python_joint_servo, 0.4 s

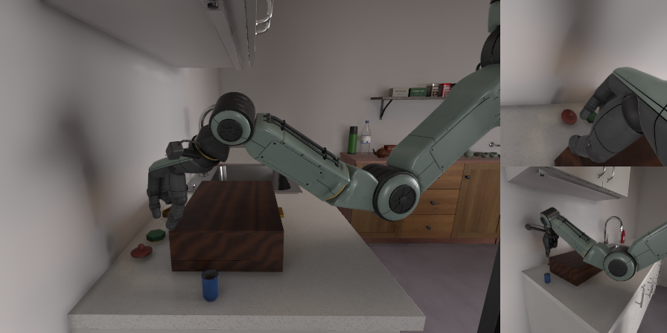R joints -14 42 81 -31 -86 47, 822 88 130, 21 0 -98, 77 -62 16, 17, tips 20 31 149, 20 82 150, 8 52 89, -14 48 79. Torso joints 656. Base. Camera 628 582 354, 3 -97 -23, -100 -3 0
arm.servo_j([-0.248, 0.725, 1.411, -0.544, -1.502, 0.822])
arm.gripper.move(0.017)
arm.move_thumb(0.020, 0.031, 0.149)
arm.move_index(0.020, 0.082, 0.150)
arm.move_middle(0.008, 0.052, 0.089)
arm.move_ring(-0.014, 0.048, 0.079)
torso.move(0.656)
base.move(0.000, 0.000, 0.000)

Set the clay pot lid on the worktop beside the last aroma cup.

arm.servo_j([-0.123, 0.861, 1.094, -0.406, -1.238, 0.557])
arm.move_index(0.020, 0.081, 0.150)
arm.move_middle(0.007, 0.053, 0.090)
arm.move_ring(-0.014, 0.048, 0.080)
